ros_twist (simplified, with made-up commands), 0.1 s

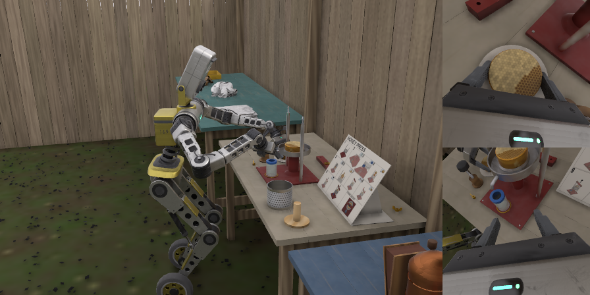R 476 -188 186, 37 65 -67, 87 -50 0, 72. L 592 251 26, 50 -53 -69, -73 -69 0, 98. Base. Camera 413 -2215 946, -8 94 -33, 100 8 -3

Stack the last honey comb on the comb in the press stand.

right_twist: {linear: {x: 0.000, y: 0.000, z: 0.000}, angular: {x: 0.00, y: 0.00, z: 0.00}}
right_gripper: {position: 0.072}
left_twist: {linear: {x: -0.014, y: 0.014, z: 0.150}, angular: {x: 0.00, y: 0.01, z: 0.08}}
left_gripper: {position: 0.095}
cmd_vel: {linear: {x: 0.000, y: 0.000}, angular: {z: 0.00}}
